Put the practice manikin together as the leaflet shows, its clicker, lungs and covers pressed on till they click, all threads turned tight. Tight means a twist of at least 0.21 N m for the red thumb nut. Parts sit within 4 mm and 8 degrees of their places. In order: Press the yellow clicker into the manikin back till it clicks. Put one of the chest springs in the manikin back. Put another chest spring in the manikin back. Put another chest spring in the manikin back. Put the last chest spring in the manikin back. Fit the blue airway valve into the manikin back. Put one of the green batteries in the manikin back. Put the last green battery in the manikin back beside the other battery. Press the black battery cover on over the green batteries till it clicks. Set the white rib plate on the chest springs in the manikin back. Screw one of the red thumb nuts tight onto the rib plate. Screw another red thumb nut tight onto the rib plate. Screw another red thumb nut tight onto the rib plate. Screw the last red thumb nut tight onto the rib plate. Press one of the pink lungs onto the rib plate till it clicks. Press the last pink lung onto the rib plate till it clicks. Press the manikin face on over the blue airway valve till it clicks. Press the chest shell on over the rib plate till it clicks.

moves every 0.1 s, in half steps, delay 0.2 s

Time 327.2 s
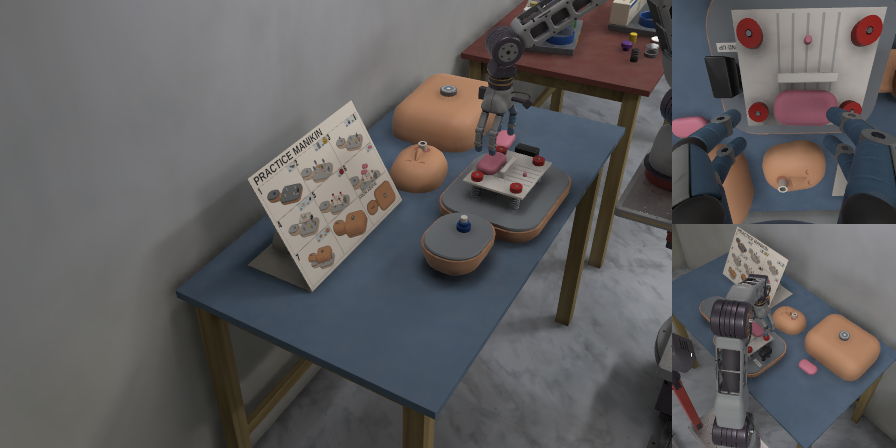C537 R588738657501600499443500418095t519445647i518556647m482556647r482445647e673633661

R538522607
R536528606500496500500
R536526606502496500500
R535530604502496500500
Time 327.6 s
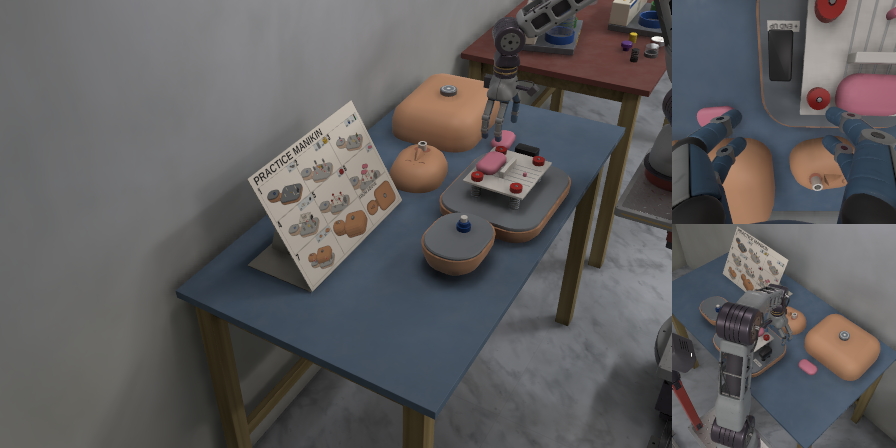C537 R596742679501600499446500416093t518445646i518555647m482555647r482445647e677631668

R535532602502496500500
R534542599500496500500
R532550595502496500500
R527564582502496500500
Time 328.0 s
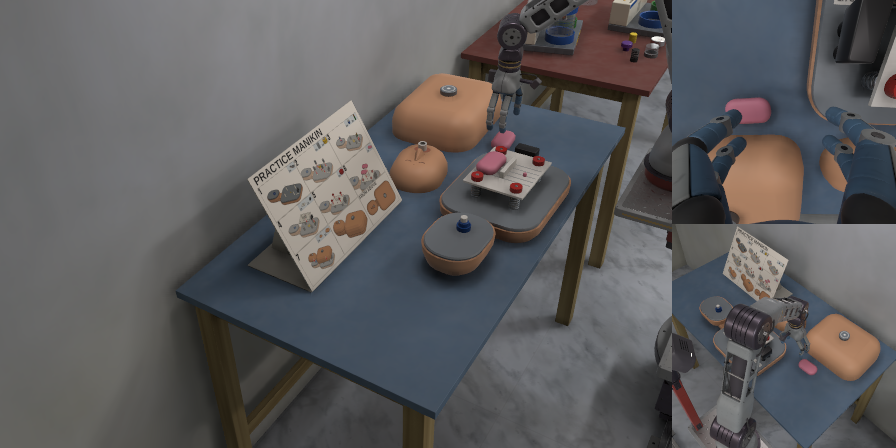C537 R603748700500600499448499414093t518445646i518555647m482555647r482445647e679631675

R521570564
R512566539
R506550518
R501526504
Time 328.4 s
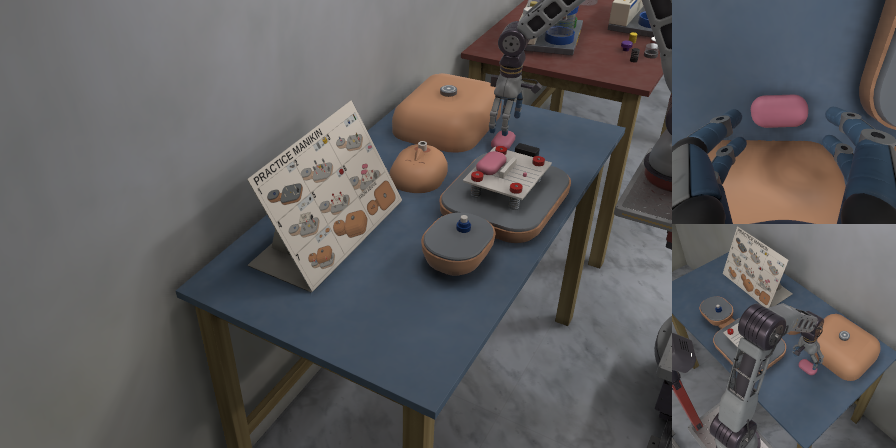C537 R608761715500600499450499413093t518445646i518555647m482555647r482445647e674634684

R500510500
R500500500500498500500
hold
R500500500
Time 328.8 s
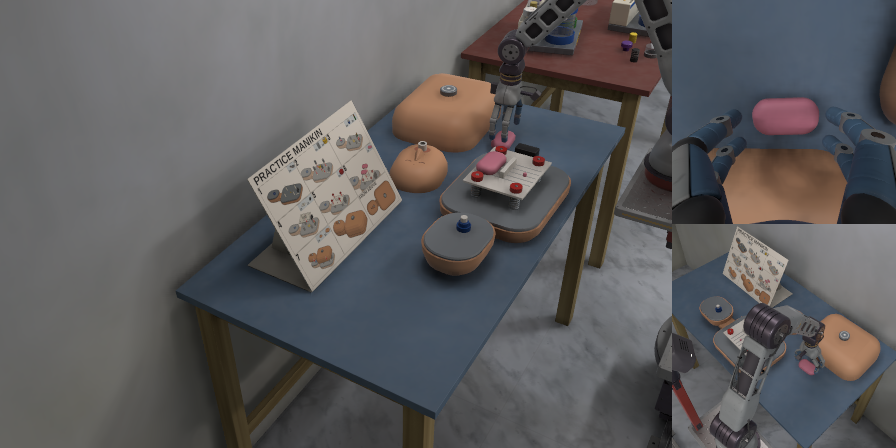C537 R609766716500600500450500413093t518445646i518555647m482555647r482445647e670636686

hold
hold
R498518498500502500500
R499536496
R499542496
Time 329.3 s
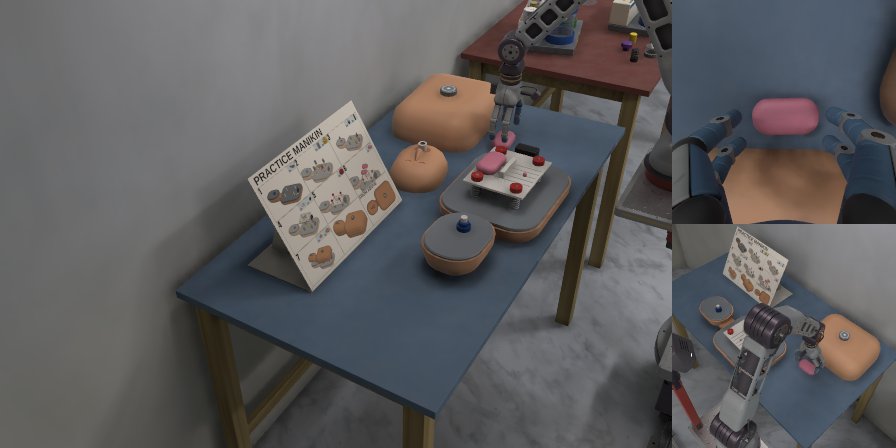C537 R609766717499600500451500413093t518445646i518555647m482555647r482445647e670636686

R501532496
R500518500
hold
hold
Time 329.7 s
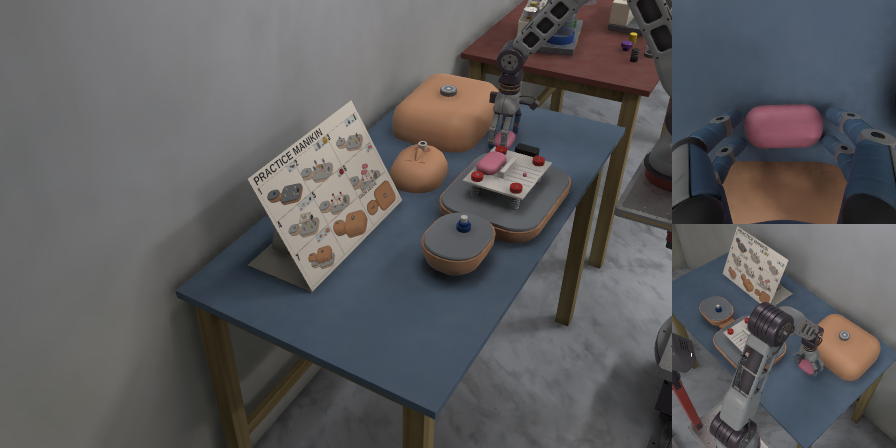C537 R609773716500600500450500413093t518445646i518555647m482555647r482445647e666639688

R498500500
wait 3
Rt500503500i500497500m500497500r500503500
R500502500t500506500i500494500m500493500r500507500
Rt500510500i500491500m500490500r500510500
Rt500510500i500489500m500489500r500511500
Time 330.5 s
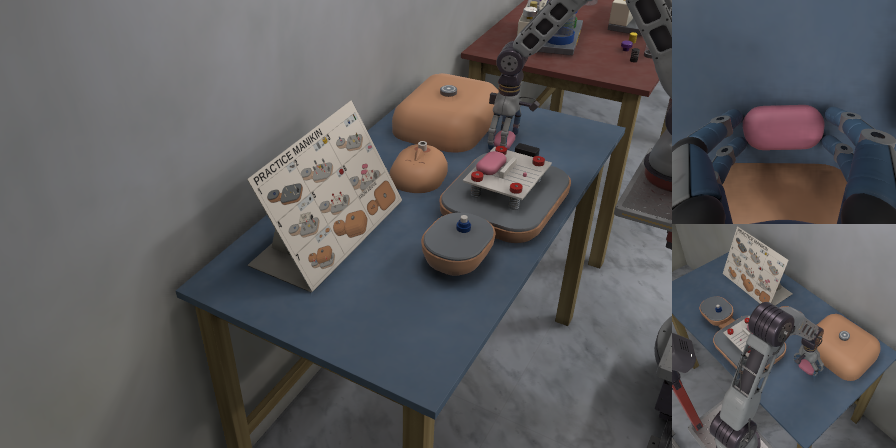C537 R608774716500600500450500413091t518447646i518554647m482554647r482446647e666639688

Rt500498500i500497500m500497500r500503500
Rt500502500i500490500m500490500r500509500
Rt500508501i500483500m500483500r500516500
R500500500t500511500i500482499m500481499r500519499
R500492500i500484499m500483499
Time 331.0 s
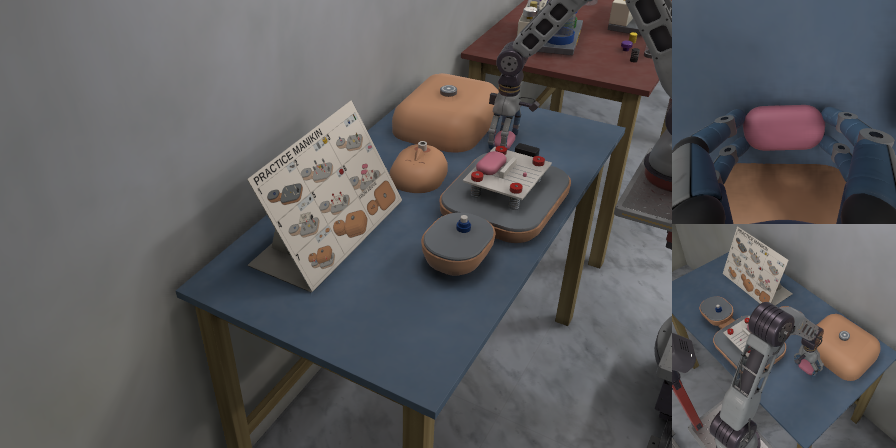C537 R608774716500600500450500413083t519450646i518549647m482549647r482450647e666639688

R500482500
R500460500
R501440496
R501418484
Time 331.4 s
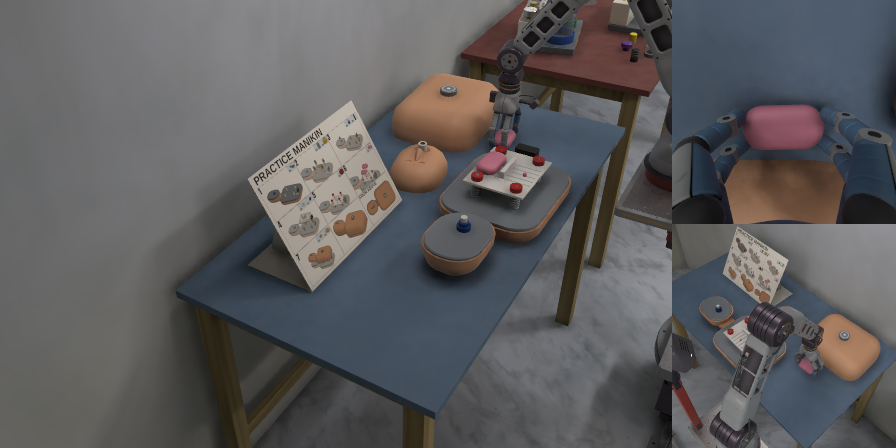C537 R608771716500600500450500413081t519451647i518548647m482548647r482451647e667639688

R499408467500502498500
R496410442
R494424423500504500500
R496444405
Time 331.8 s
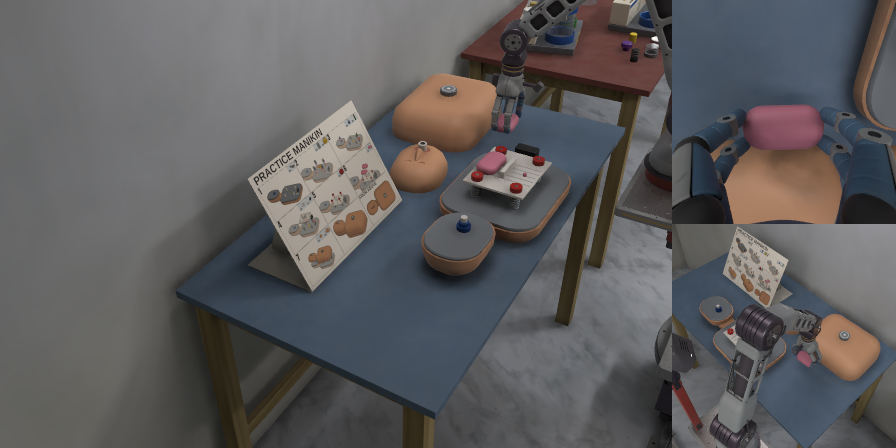C537 R608755711500600500450500414081t519451647i518548647m482548647r482451647e676633682

R494460396500504500500
R493472390498504500500
R494480388498504500500
R494484388498504500500
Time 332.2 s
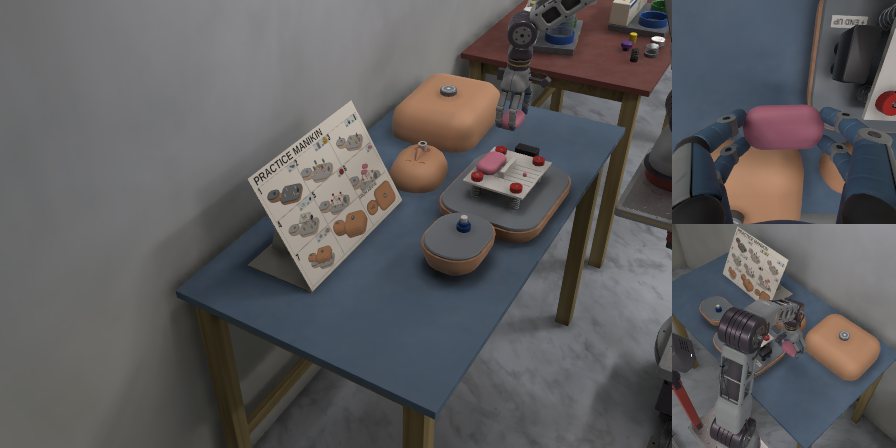C537 R607744692500600501447501415081t519451647i518548647m482548647r482451647e684629673

R492486388498504500500
R492484388498504500500
R492484388498504500500
R492488388
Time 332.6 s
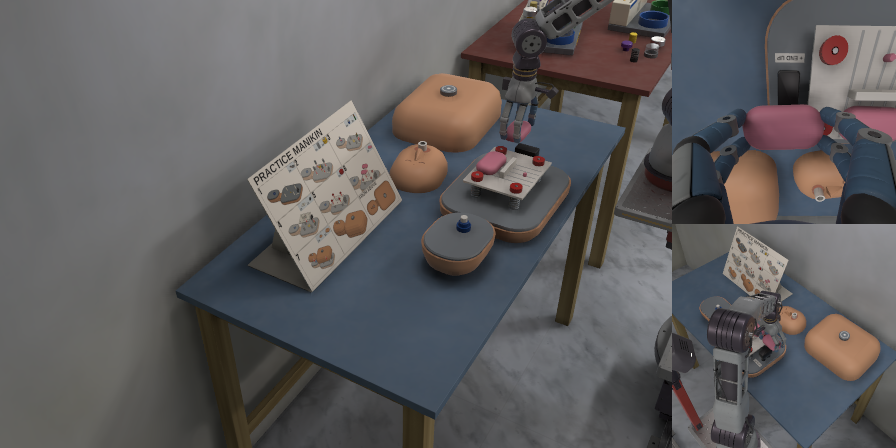C537 R606740668500600500445500417081t519451647i518548647m482548647r482451647e687627666

R494492388498504502500
R495502392
R493510402
R495522431500502500500
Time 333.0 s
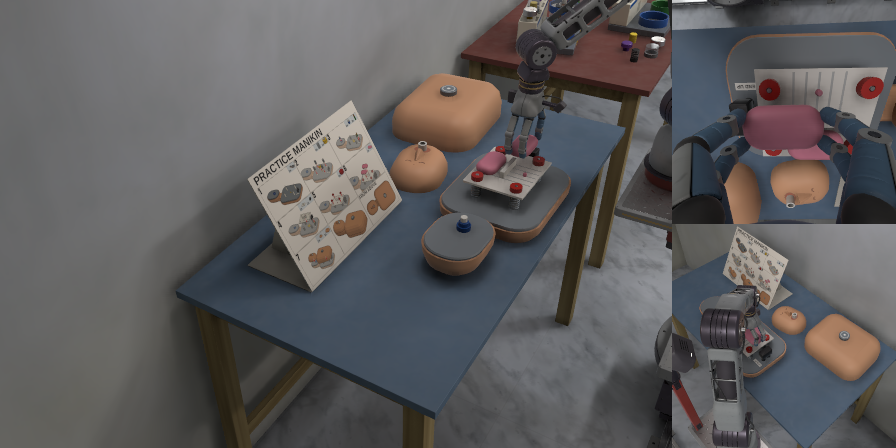C537 R604738645500600500443500418081t519451647i518548647m482548647r482451647e687628660

R498526461
R500518484498500500500
R499508494
hold
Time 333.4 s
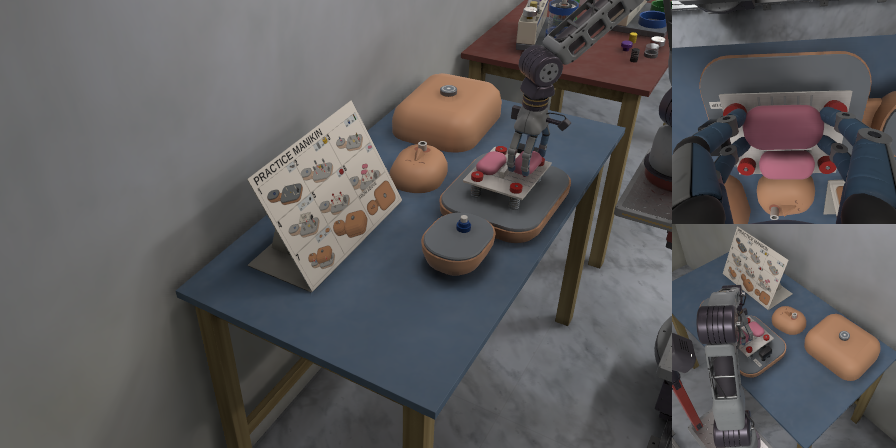C537 R604742633500600501442501419081t519451647i518548647m482548647r482451647e683629655

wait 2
R500504502
R498510502
R498520500
R500526500
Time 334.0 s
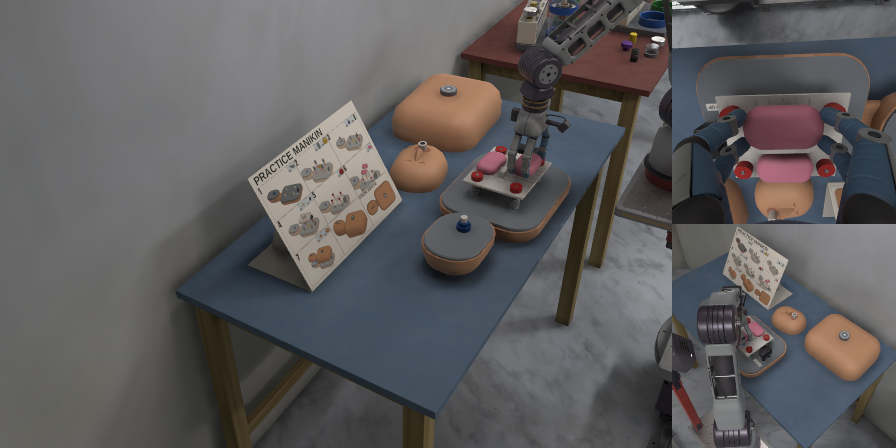C537 R604743633500600500442500418081t519451647i518548647m482548647r482451647e682630654

R500526500502500500500
R500520500
hold
R500504500
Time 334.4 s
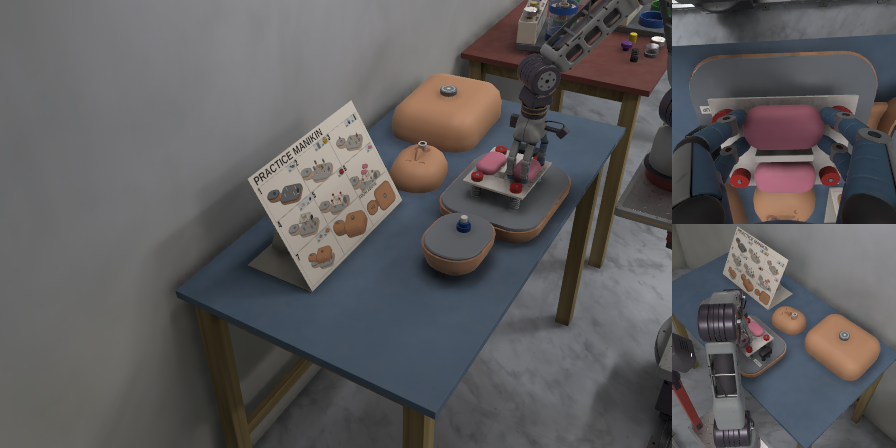C537 R603747633500600500442500418081t519451647i518548647m482548647r482451647e679631654

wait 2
R500500500t499507500i501488500m501488500r501514500
Rt500502500i500496500m500496500r500505500
R500498500t500499500i500501500m500501500r500499500
R500496500
R500492500t500499500i500501500m500501500r500499500
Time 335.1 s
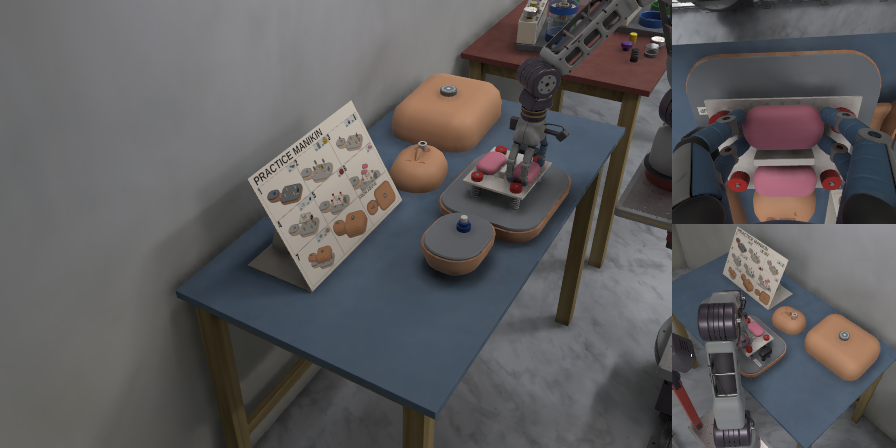C537 R603748633500600501442501419082t519450647i518549647m482548647r482450647e679631653

R502486500t500499500i500501500
R502484500t500497500i500503500m500502500r500498500
R500484500m500503500
Rt500499500i500502500r500499500
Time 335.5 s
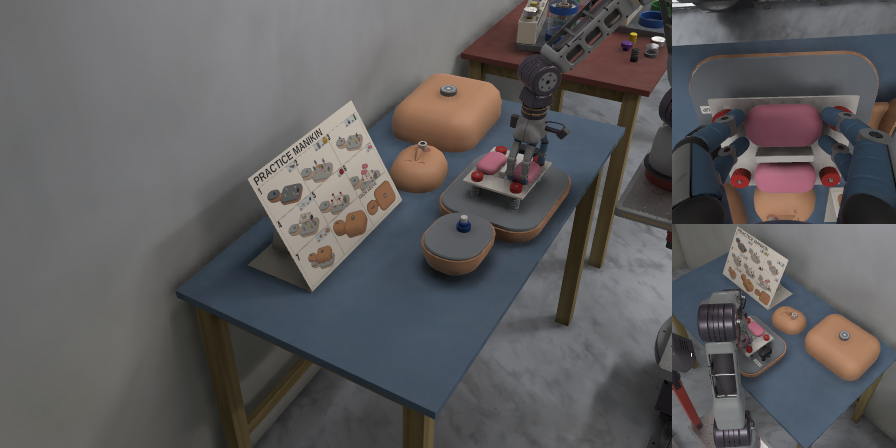C537 R604746633500600501442501418085t519449647i518550647m482550647r482449647e680630654

hold
hold
R500498500t500504500i500499500m500498500r500502500
R500496500t500507500i500495500m500495500r500505500
Rt500510500i500492500m500491500r500509500
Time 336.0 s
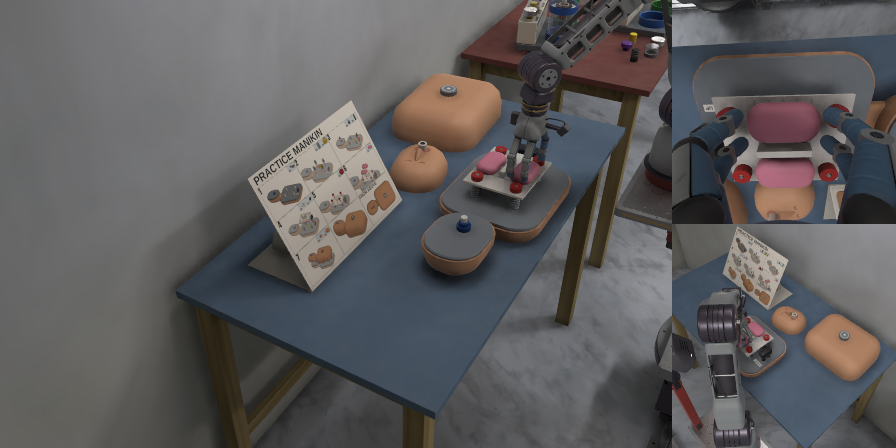C537 R604745633500600501442501418089t519447647i518552647m482552647r482448647e681630654

Rt500510500i500489500m500489500r500511500
Ri500490500m500495500r500505500
Rt500505500i500495500m500495500r500505500
R500502500t500493500i500499500m500498500r500502500
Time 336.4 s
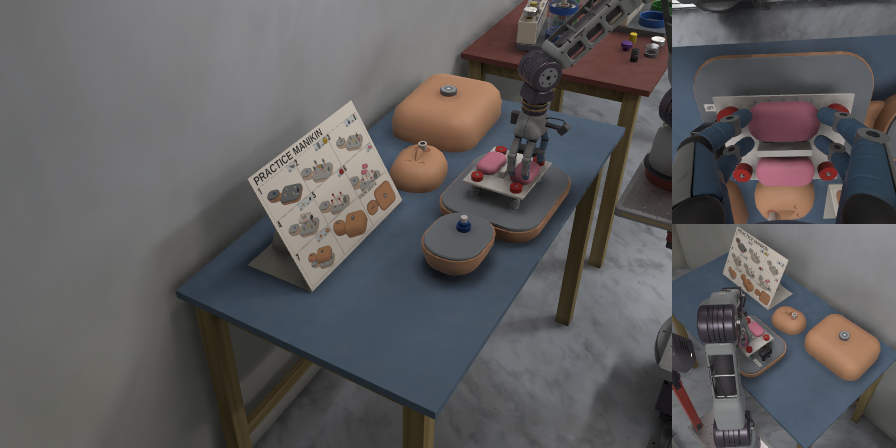C537 R604744633500600501442501418069t519458647i518544647m482543647r482457647e681630654

Rt500503500i500488499m500486499r500514499
R500504500t500502500i500499500m500499500r500501500
R500506500i500495500m500495500r500505500
R500514500i500503500m500504500r500498500
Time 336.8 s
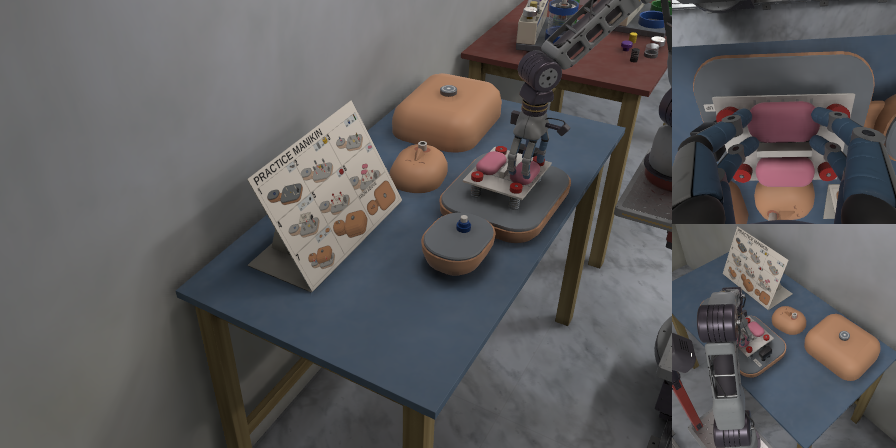C537 R604745633500600501442501418062t519459647i518537647m482536646r482463646e681630654

R502520500m500502500r500497500
R502528502i500504500m500503500r500497501
R502536502i500504501
R502538500i500504502
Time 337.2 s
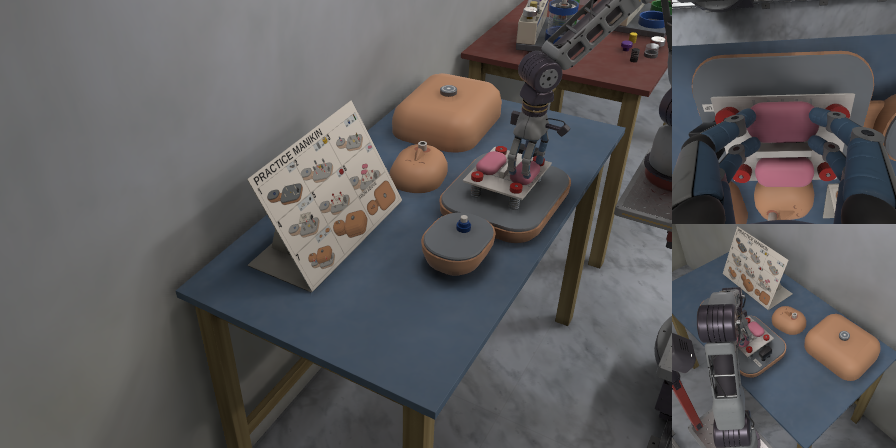C537 R603745633499600501442500418059t519461647i518536645m482537646r482463645e681630654

R502540500i500504502m500502501r500497503
R502540502i500505503r500497503
R502540502t499500500m500503501r500496504
Ri500506503
hold
Rt500499499i500508503m500505501r500494504
R502530502t500495500i500513503m500509501r500489504
R502520502t500490500i500518503m500513501r500484504
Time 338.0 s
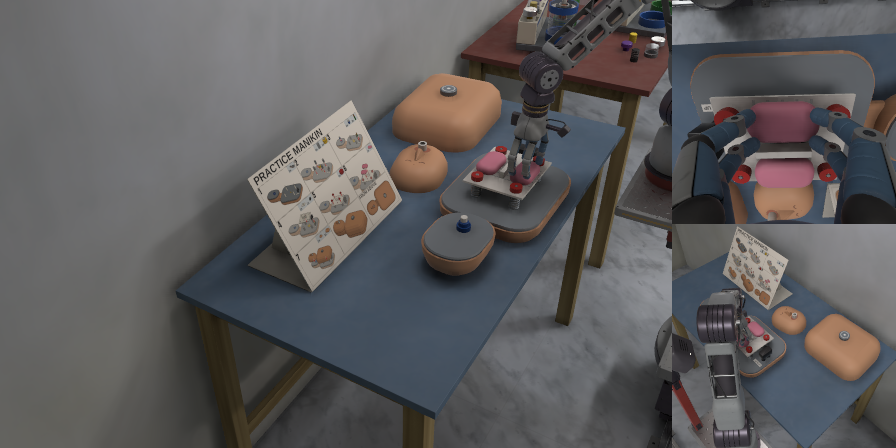C537 R603745633499600501442500418060t518461647i518537645m482538646r482463645e681630654

R502510502t500489501i500524502m500510500r500477503
R502494500t500489500i500512499m500509499r500476500
R498464502t500490500m500508499r500490498
R488454508498498500500t500490499i500506498m500510499r500496498
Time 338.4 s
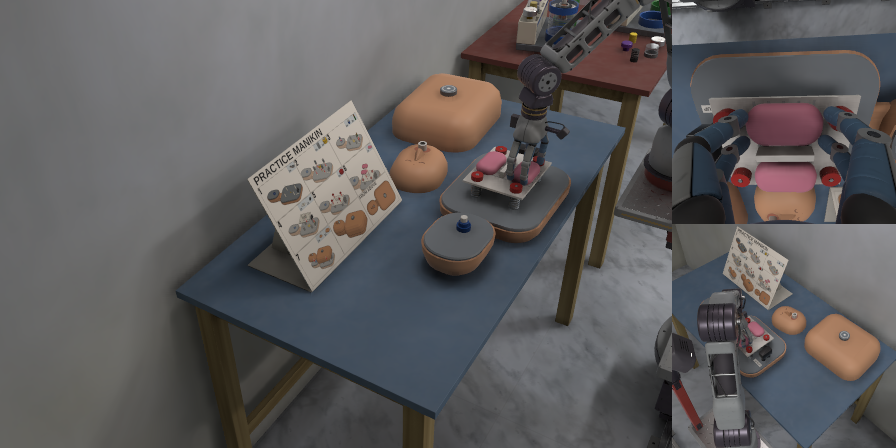C537 R604747633500600501442501418088t518451647i518555648m482550647r482446649e680630654

R461462528500488498500t500489500i500507499m500511500r500497499
R434476551500472498500t500489500i500510500m500512500r500493500
R421490561502454498500t500489500i500510500m500511500r500490500
R424496559502440498500t500490500i500510500m500510500r500490500
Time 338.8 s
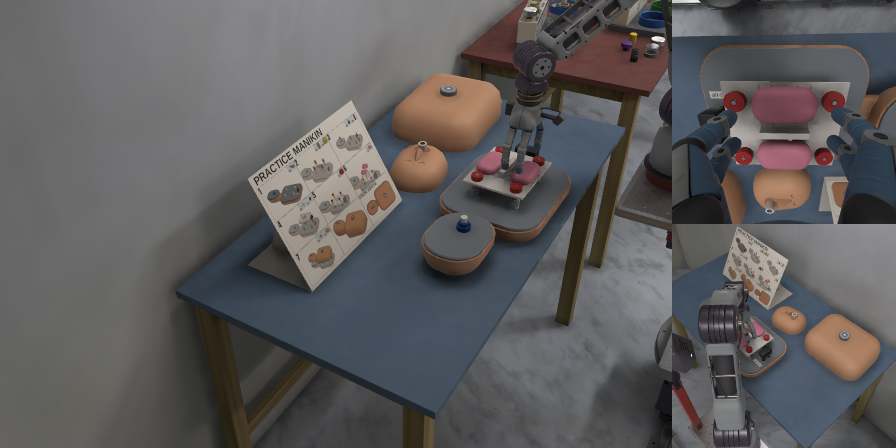C537 R598739636501600501447501415109t518438647i518563646m482562647r482438647e681630655

R426502556502432498500i500506500
R426502556502432498500
R426502556505432497500
R426504556505432497500
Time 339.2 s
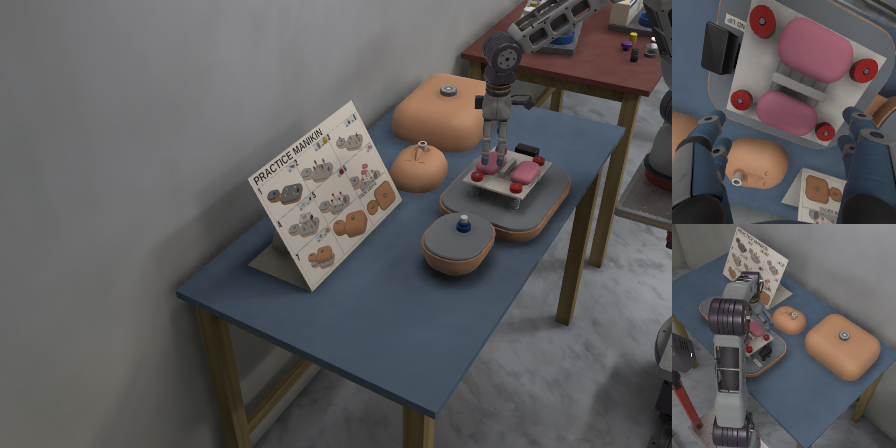C537 R583738648501600502486502401126t518426647i518574646m482574646r482426647e670634658

R426504556503430497500
R426504556501430496500
R426506556501432496500
R426508556503432497500
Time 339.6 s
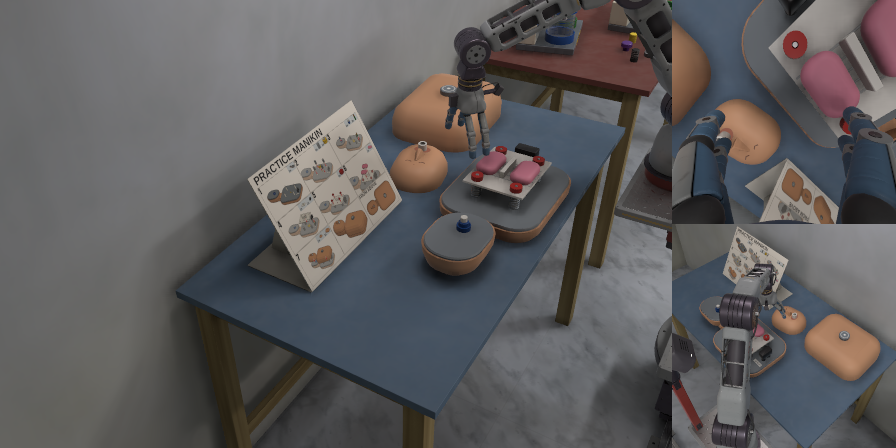C537 R568739660502600504534503406126t518426647i518574646m482574647r482426647e658641661

R429512554503432497500
R429520554501432496500
R432532551501438496500
R439544546501446496500
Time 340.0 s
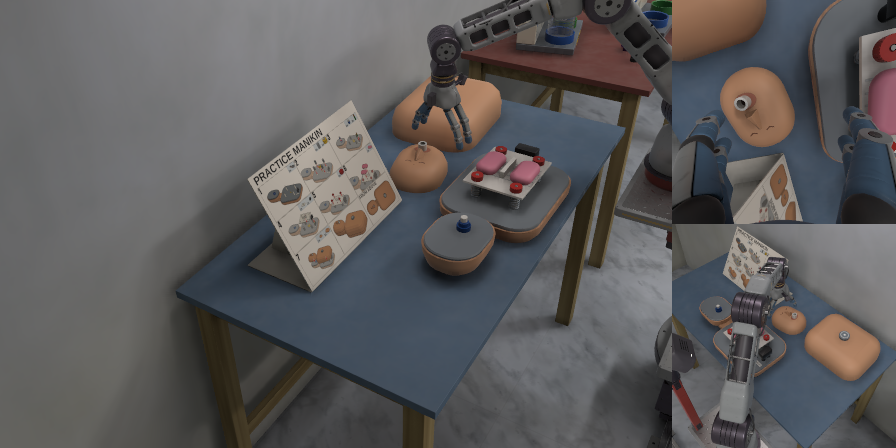C537 R553741671503600506574502433126t518426647i518574646m482574647r482426647e645651665

R459546530503464497500
R478540518502482498500
R493524505
R498510502
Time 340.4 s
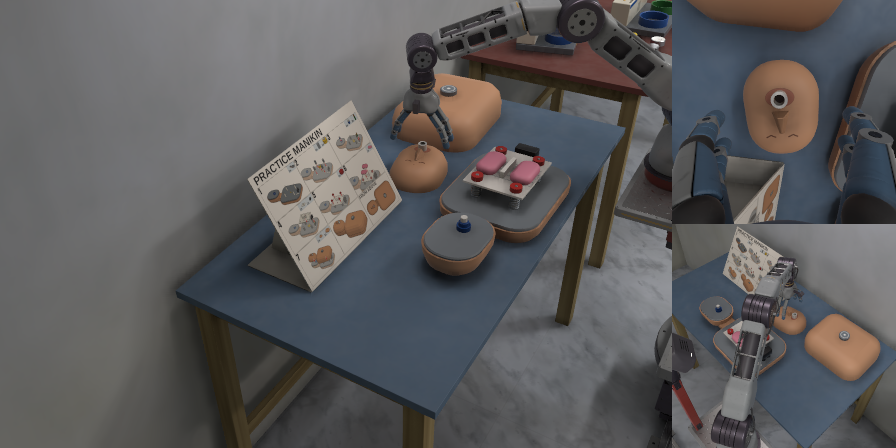C537 R543749679504600507592499460126t518426647i518574646m482574647r482426647e634663669

R500500500500500502500
hold
hold
hold
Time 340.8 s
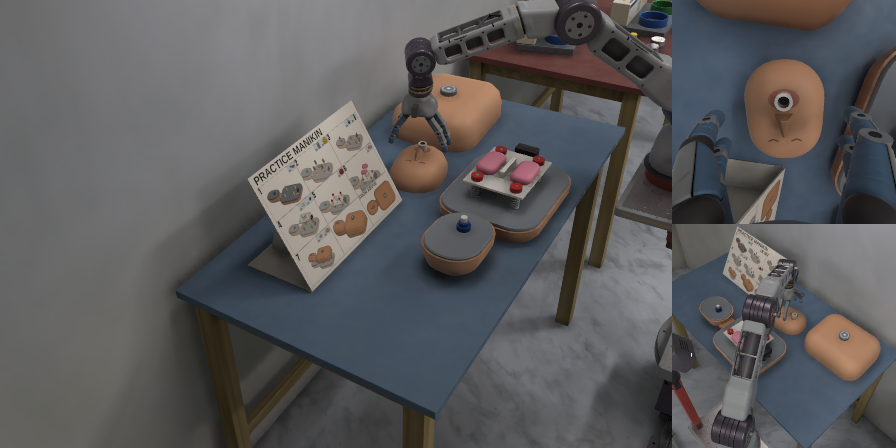C537 R542751680503600508592500461126t518426647i518574646m482574647r482426647e632665669

hold
Rt500496498i500504498m500505498r500495498
Rt500487492i500514493m500514493r500486493
Rt500478485i500523486m500523486r500477486
Rt500478483i500524484m500523484r500477484
Rm500517487r500483487
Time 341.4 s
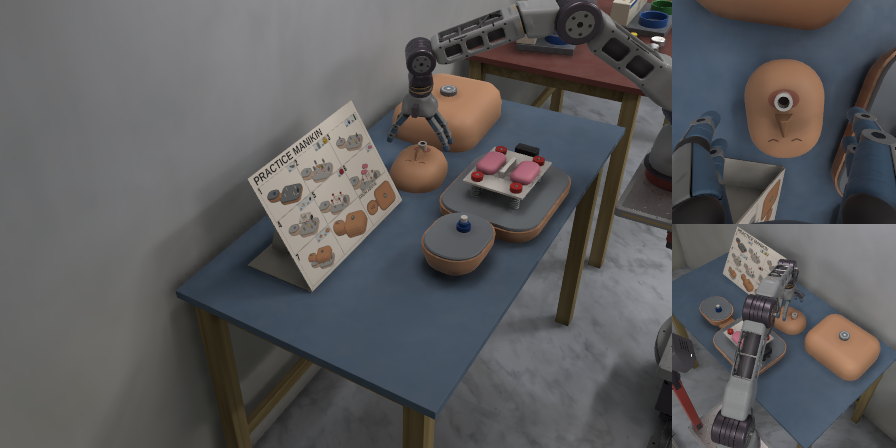C537 R542751680503600507592500461126t518418642i518582643m482582643r482418643e632665669

hold
hold
Rm500501499
R500504498t500501501i500499501m500498502r500502502
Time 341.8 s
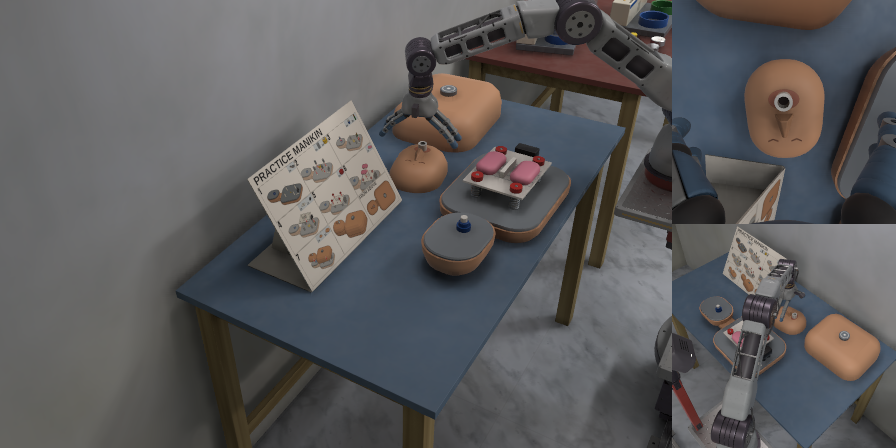C537 R542751680503600507592500461126t518400628i518602629m482602629r482398629e632664669

R499520496500498500500t500505504i500495503m500494504r500506504
R498540491
R499556494500498500500i500495503
R500564498t500503502i500498501
R500568500t500509506i500489507m500489507r500510507
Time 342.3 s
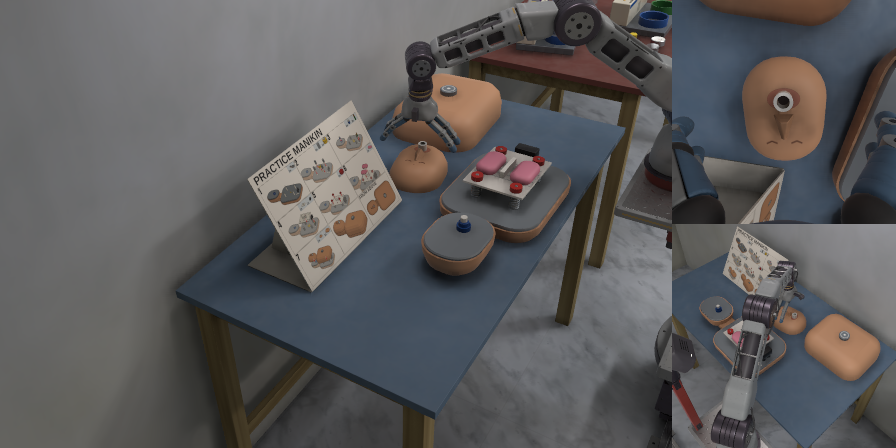C537 R542755679503600508592500462126t518403631i518598632m482597632r482403632e632666669

R498564500t500501500i500499500m500500499r500500499
R500552500t500506504i500489506m500489506r500511506
R500538500t500497498i500503497m500504497r500497497
R500520500i500503498m500503498
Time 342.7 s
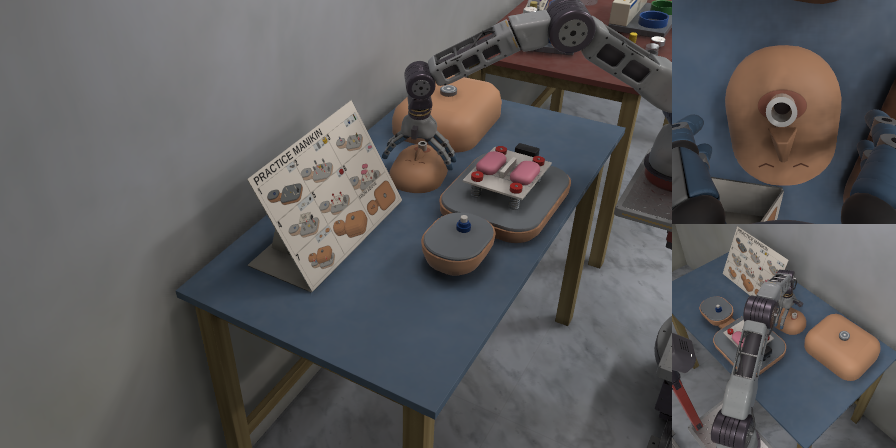C537 R542768678503600508593500462126t518409635i518591636m482591636r482409636e629670669

hold
hold
hold
hold
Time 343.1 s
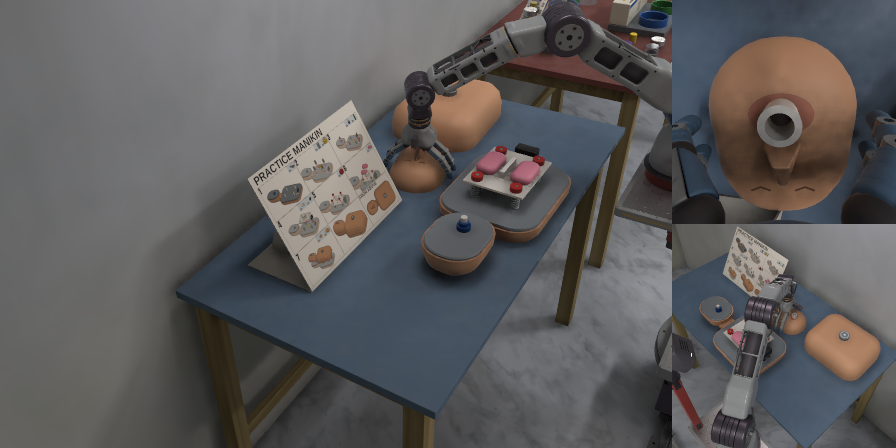C537 R542774678503600508593500462126t518407633i518593634m482594634r482407634e627672669

R500502502t500502502i500496502m500496502r500504503
R499504504t500506505i500493505m500493505r500508505
Rt500509507i500490507m500490507r500511507
Rt500511508i500489508m500489508r500511508
R500500500t500510507i500488508m500488508r500510507
Rt500510506i500493504m500490506r500509506
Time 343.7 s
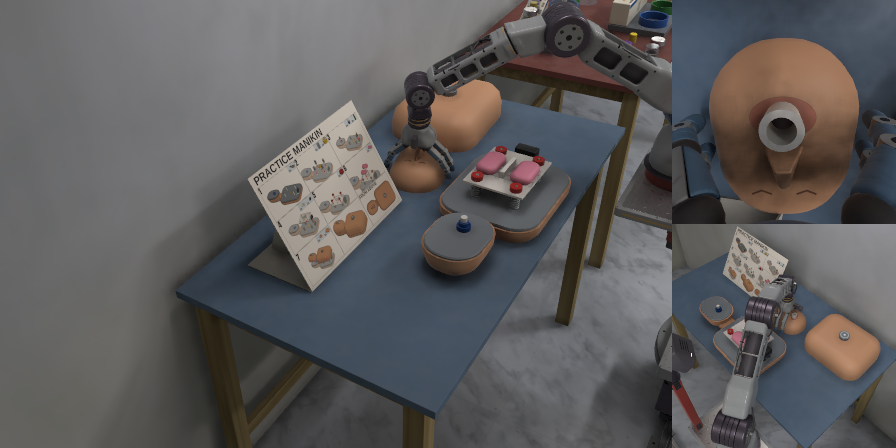C537 R542774679503600508593500462126t518412637i518588638m482588638r482413638e627672669

Rt500502502i500499501m500498501r500501501
Rt500504501i500486505m500486505r500514505
Rt500513504i500471508m500471508r500529508
Rt500522506i500459509m500460509r500540509
Ri500462509r500540509
Ri500463508m500463508
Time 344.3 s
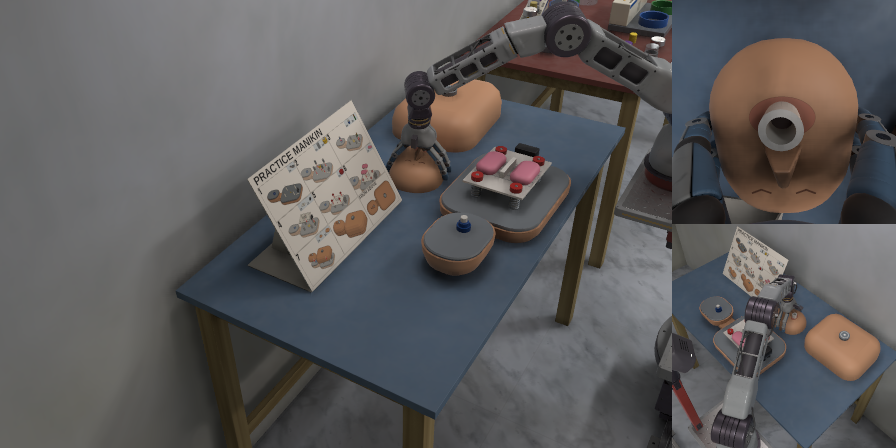C537 R542774679503600508593500462126t518420643i518579644m482579643r482419643e627672669

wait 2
R500494500r500540509
R500482500
R500458500
R501438496
R503418486
R504408472500502500500
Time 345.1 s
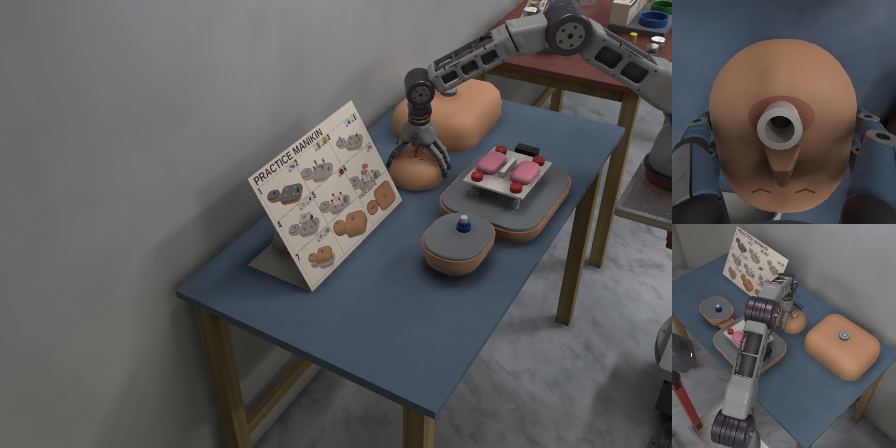C537 R542770679503600508593500462126t518421643i518578644m482579643r482420643e628671669

R507414450500504500500
R509426432500506500500
R513444415500506500500
R514458409500508500500
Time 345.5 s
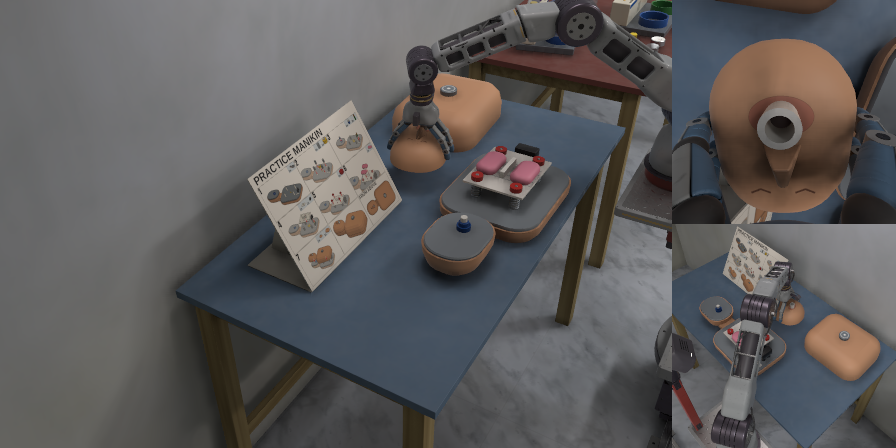C537 R543753674503600507592501461126t518421643i518578644m482579643r482420643e633664666

R513470403500508498500
R512478400498508498500
R512484398498506500500
R514486399500506500500
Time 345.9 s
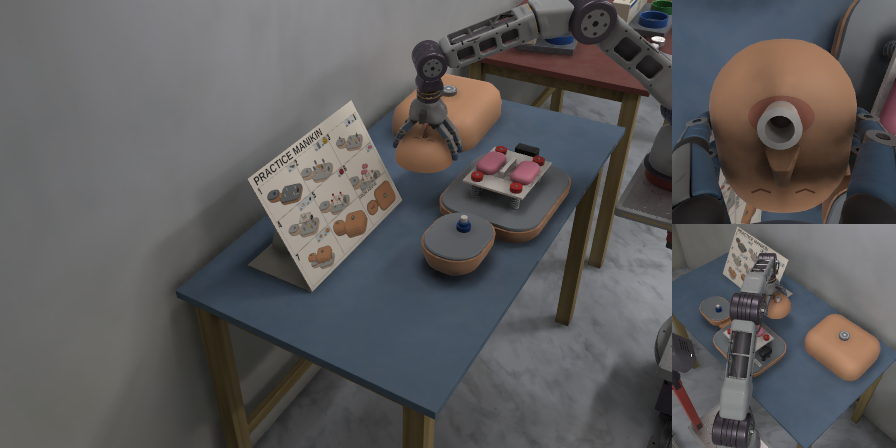C537 R545744656503600508590501456126t518421643i518578644m482579643r482420643e636660658

R514486397500506500500
R514486397500508500500
R512486398498508500500
R512486398498508500500i500464508m500464508r500541509
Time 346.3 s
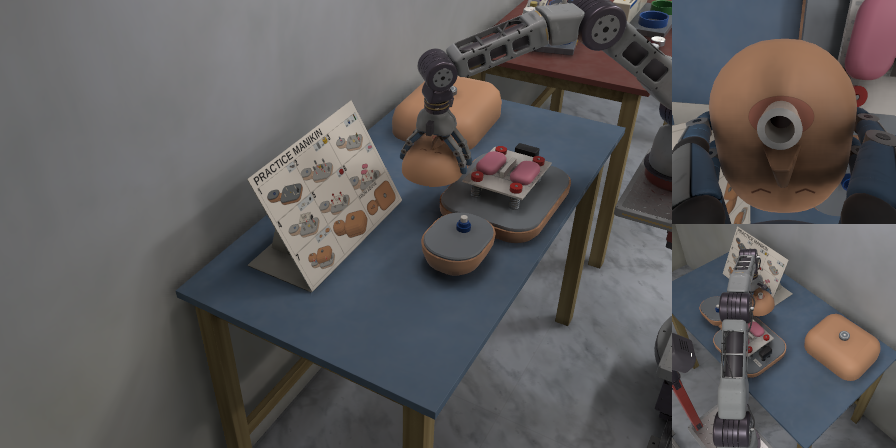C537 R548741635504600508588500452126t518421643i518578644m482579643r482420643e638660648

R512488398498506500500
R514486397500506500500
R514490399500508500500
R514494399500508500500
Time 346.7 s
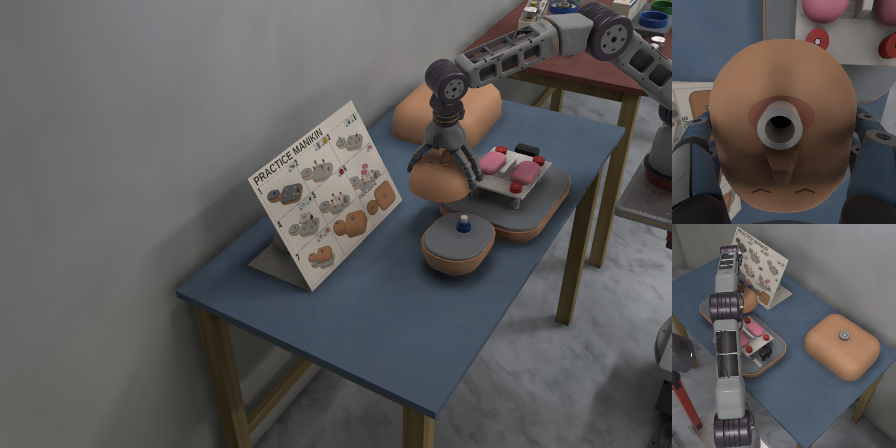C537 R551738614504600507585500448126t518421643i518579644m482579643r482420643e638663638

R514502401498506500500
R512512406498504500500
R508522434
R504526462
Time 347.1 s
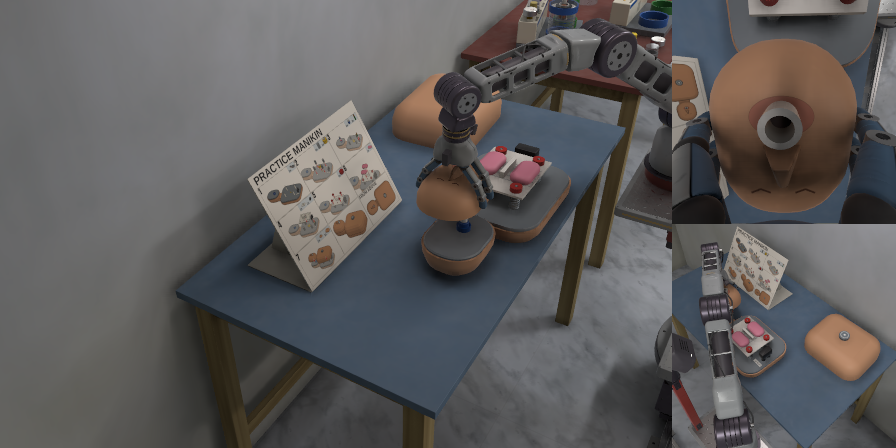C537 R554737593505600507582500443126t518421643i518579644m482579643r482420643e637668628

R501518486
R499506494
hold
R500500500
